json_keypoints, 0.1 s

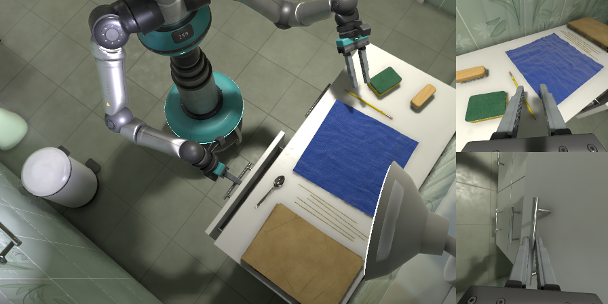R 475 -46 72, 44 39 -81, 74 35 58, 11. L 437 401 304, 78 -11 -62, -4 -99 12, 30. Camera 794 -117 1349, -32 7 -95, 45 89 -9
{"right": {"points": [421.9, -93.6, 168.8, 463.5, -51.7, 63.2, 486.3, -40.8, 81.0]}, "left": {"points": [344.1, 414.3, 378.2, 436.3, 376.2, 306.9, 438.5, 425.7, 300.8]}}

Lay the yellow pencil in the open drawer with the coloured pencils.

{"right": {"points": [379.5, -115.4, 169.3, 424.2, -71.7, 66.4, 439.0, -64.6, 77.8]}, "left": {"points": [353.7, 407.9, 371.2, 442.5, 380.4, 291.3, 439.0, 430.0, 286.1]}}
